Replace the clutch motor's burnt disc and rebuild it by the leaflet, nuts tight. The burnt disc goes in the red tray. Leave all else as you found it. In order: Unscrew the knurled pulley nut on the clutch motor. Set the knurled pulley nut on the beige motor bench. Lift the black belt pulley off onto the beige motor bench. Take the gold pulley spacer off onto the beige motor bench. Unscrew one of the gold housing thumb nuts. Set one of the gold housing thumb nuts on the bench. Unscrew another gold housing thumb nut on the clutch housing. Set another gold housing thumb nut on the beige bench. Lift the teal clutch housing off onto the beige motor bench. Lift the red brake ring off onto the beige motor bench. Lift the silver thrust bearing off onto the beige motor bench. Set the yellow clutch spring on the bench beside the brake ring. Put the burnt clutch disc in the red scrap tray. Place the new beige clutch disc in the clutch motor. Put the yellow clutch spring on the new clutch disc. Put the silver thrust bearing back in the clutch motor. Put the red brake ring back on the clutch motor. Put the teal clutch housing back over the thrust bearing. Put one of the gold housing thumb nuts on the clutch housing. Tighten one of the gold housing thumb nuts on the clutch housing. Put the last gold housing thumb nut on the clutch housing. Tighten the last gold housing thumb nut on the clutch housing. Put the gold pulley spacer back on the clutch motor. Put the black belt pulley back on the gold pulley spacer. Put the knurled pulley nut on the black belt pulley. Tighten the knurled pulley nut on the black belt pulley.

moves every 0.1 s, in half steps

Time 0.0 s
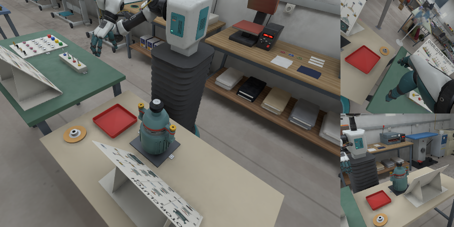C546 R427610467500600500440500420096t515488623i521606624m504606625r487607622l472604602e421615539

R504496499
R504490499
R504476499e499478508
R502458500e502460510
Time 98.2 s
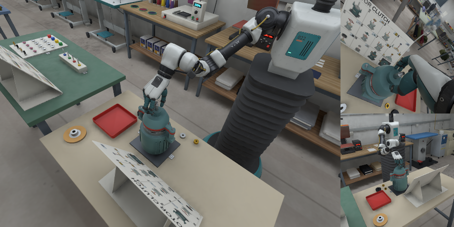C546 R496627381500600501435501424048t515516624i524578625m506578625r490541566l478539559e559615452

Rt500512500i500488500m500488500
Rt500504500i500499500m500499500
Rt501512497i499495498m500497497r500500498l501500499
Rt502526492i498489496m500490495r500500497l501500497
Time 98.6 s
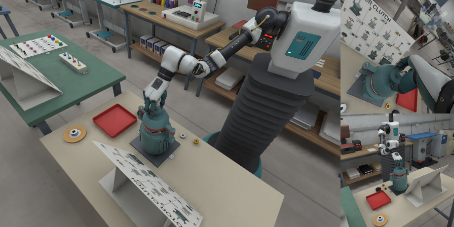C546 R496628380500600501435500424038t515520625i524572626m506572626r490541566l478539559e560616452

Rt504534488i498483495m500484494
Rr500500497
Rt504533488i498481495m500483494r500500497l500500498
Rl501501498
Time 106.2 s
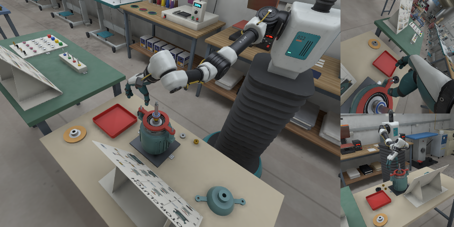C546 R477624390500600500418500557072t515503624i524590626m506591625r490540566l479539560e561597422

R533604519500522500500
R521580509
R510552504t500507500i500495500m500494500
R504524501t500513500i500489500m500488500
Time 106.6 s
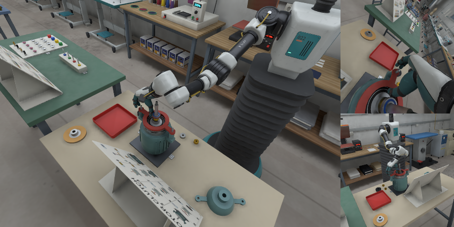C546 R482641393500600500424500565070t515504624i524589626m506590625r490540566l479539560e564605425

Rt500513500i500489500m500488500
Rt500501500i500498500m500497500
Rt501511500i499498500m500497499r500500498l500500499
Rt501524497i498492499m500491497r500500497l500500497
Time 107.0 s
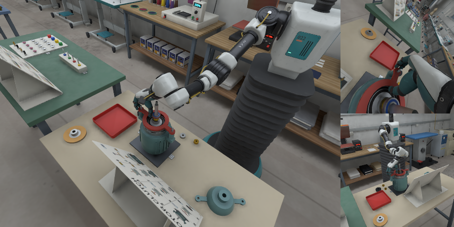C546 R482642392500600500424500564058t515510625i524582626m506583625r490540565l479539559e565605425

Rt502533494i498486498m500487496l501500497
Rt502531494m500487497r500500497
Rt503533493i499483498m500483497r500500497l501501498
Rl501500498
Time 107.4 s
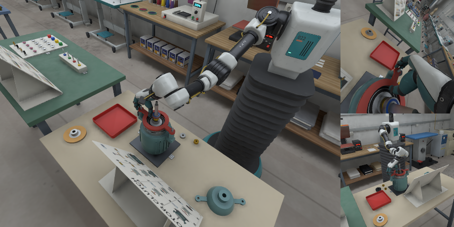C546 R482642392500600500424500564056t515511624i524582625m505582625r490540562l479540556e565605425

Rr500500497l500500498
Rt502533493l500500498
R502486502
R502466502r500501497l500501498
R502446502
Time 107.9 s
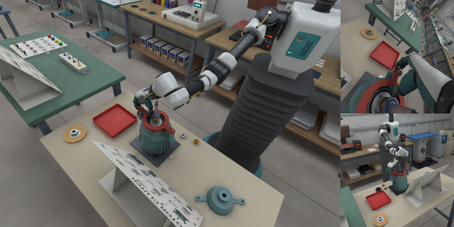C546 R482641392501600500424500564055t515511625i524581625m505581625r490540559l479540553e564605425

R502434502
R502428502m500485496r499501499l500501499
R502424500
R499408494
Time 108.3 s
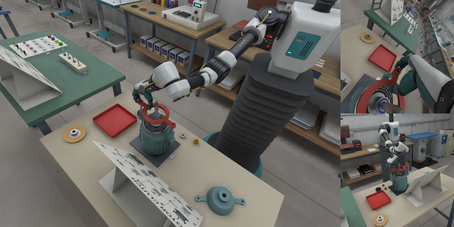C546 R481631393500600500424500564055t515511625i524581625m505581625r490542557l478541552e563602424

R497386483500498500500r500501499l500501499
R507376467500492500500
R527382445500486500500
R554410427500480498500
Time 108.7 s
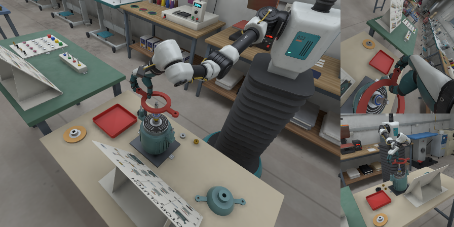C546 R481611388500600500422500562055t515511625i524581625m505581625r490542556l478542551e562591417

R580444417500478500500
R601484412498476500500
R613520414498474500500
R611548422500474498500
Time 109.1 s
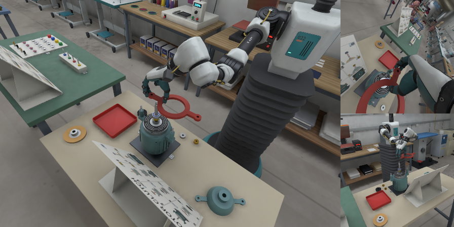C546 R496603373499600500414499550055t515511625i524581625m505581625r490542556l478542551e572593409

R608570432500474498500
R599586438498476498500
R593600446498474500500
R582608454500474500500
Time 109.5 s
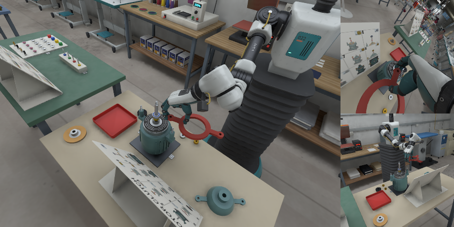C546 R517620359500600500406500534055t515511625i524581625m505581625r490542556l478542551e586605407

R575618459500474500500
R564624463500474498500
R557632470498474498500
R548634477498474500500
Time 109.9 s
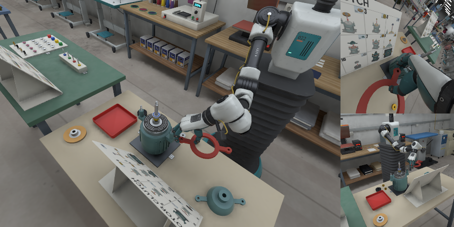C546 R529643351500600501401500517055t515511625i524581625m505581625r490542556l478542551e598616411

R539636482498474500500
R533640485498476500500
R524640490498478500500
R517632493498484500500
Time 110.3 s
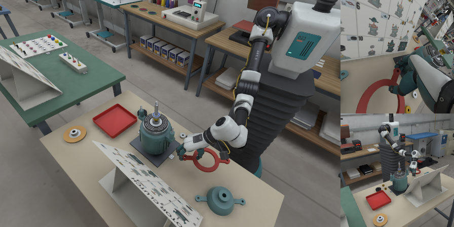C546 R536670348500600500400500501055t515511625i524581625m505581625r490542556l478542551e604622416

R509610497500490500500
R502578500
R500550502
R502524500
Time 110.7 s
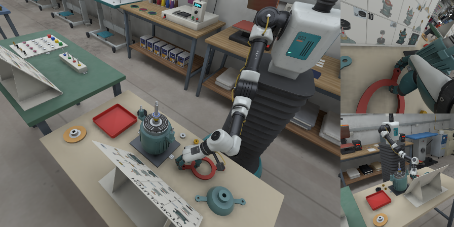C546 R536688348500600501400500497055t515511625i524581625m505581625r490542556l478542551e602622416

hold
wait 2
R502502502500500500500t502526496i498488499m501488498
R502500502t501509500i499496500m500496500
Rt500499500i500501500m500501500
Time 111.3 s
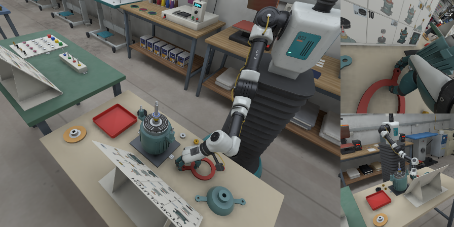C546 R536688348500600500400500497057t514510625i524581626m505582625r490542556l478542551e602622416

R502498502t500497500i500503500m500503500
R504490503t500496500i500505500m500506500
R504476503t500496500i500506500m500507500r500500503l501498503
R502448502500498500500t500498500i500503500m501504500r500499504l501497504
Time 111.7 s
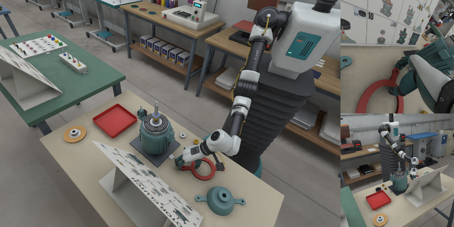C546 R536686348500600500400500497067t514505625i524587626m505588625r490542558l478541552e602622416

R500418502500494500500t501505500i499494500m501493500r500498510l501497508
R491386507500482500500t501511500i499489500m501488500
R484366514500470500500i500489500m500488500r500499505
R468354523500462500500t500509500i500495500m500495500
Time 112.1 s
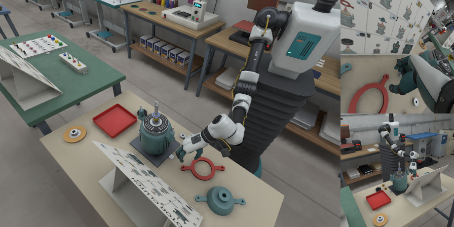C546 R534665349500600499401500484047t515515625i524577626m506577625r490540566l479539559e603625419

R461356532502458500500t500503500i500497500m500497500
R447360538502458500500t500503500m500499500
R442364546502456500500t500502499i500497499m500497499
R433370552500456500500t500501500i500500499m500499500
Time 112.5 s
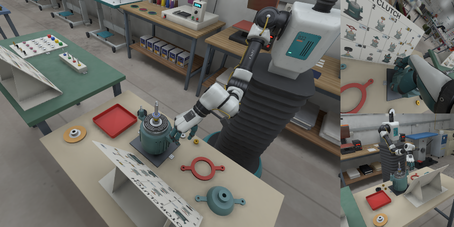C546 R525643355500600500408500461041t515518625i524574626m506575625r490540566l479539559e594625423

R428378560500456500500i500501500m500501500
R421386565500456500500m500501500
R418396572500458500500m500501500
R417414576500460500500
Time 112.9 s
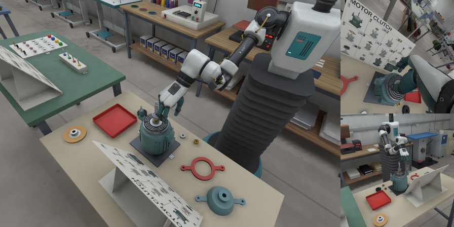C546 R511623367500600500422500437042t515518625i524576625m506575625r490540566l479539559e573619432

R424442575500466500500
R438488561500476500500
R456530546500486500500
R478570527
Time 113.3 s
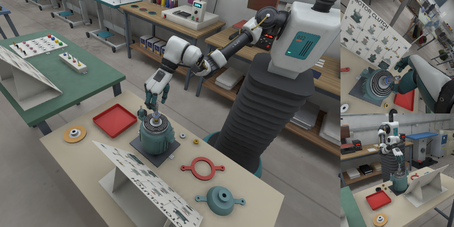C546 R497620380500600501435500424042t515518625i524575626m506575625r490540566l479539559e559613447

R490586513
R500580502498500500500
R502556500t500506500i500494500m500494500
R504528501i500489500m500489500
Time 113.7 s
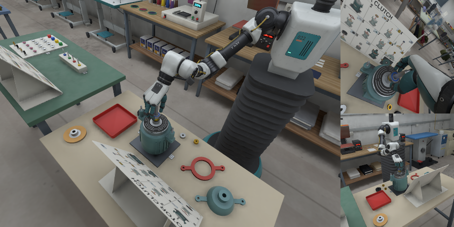C546 R496634380500600500435500424036t515521625i524572626m506572625r490540566l479539559e561617453

Rt500506500i500494500
Rt500505500i500494500m500495500
Rt500505499i500499500m500500499
Rt500509498i500496499m500498499r500500498l500501499
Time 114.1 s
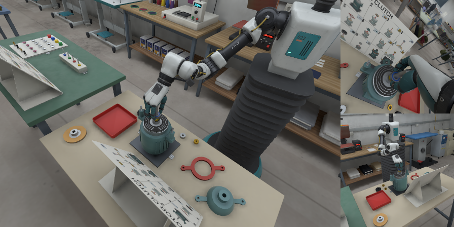C546 R496635380500600500435500424029t515523625i524567626m506568626r490540566l479539559e561618453

Rt501514496i499494498m500495497r500500497l501500497
Rm500493498
Rt501508498i499496499m500495499r500500497l501500497
Rr500500497
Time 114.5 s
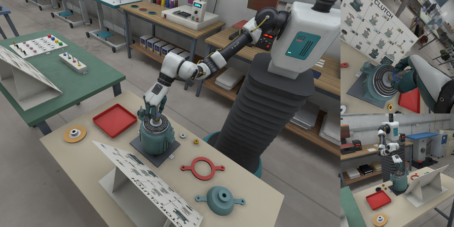C546 R496635380500600500435500424027t515525624i524567625m506568625r490540563l479539556e561618453

Rl500500498
Rr500500497l500500498
hold
Rr500501497l500501498
R502482500
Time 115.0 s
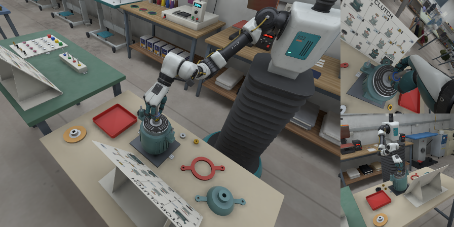C546 R496635380500600500435500424028t516525624i524567625m506568625r490540558l479540553e561618453

R502458500
R502430500r500501498l500501499
R504412501
R504404501
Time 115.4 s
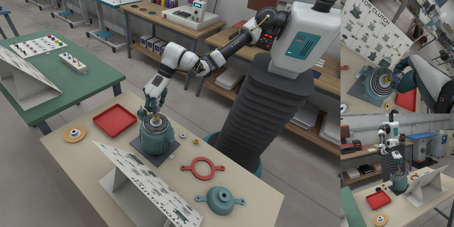C546 R496623380500600500435500424028t516525624i524567625m506568626r490541556l478541552e559614451

R504402501m500496498r499502499l500501499
R499416508
R493436521
R485476544500508500500
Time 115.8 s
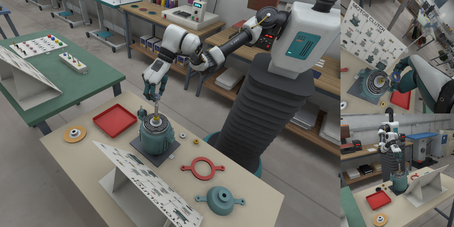C546 R496610381500600500435500424028t516525624i524567625m507568625r490543556l478542551e554608448

R482520566500518500500
R483566580500532500500
R489598585500540500500
R502616579500546500500
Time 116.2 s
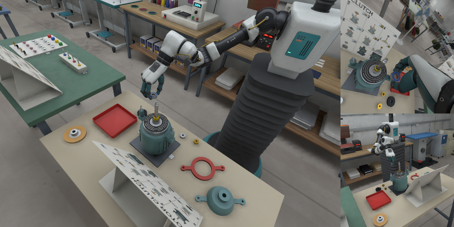C546 R492622397500600500421500439028t516525624i524567625m507568625r490543556l478542551e553610467

R513626571500548500500
R523630560500548500500
R532632552500548500500
R540632543500548500500
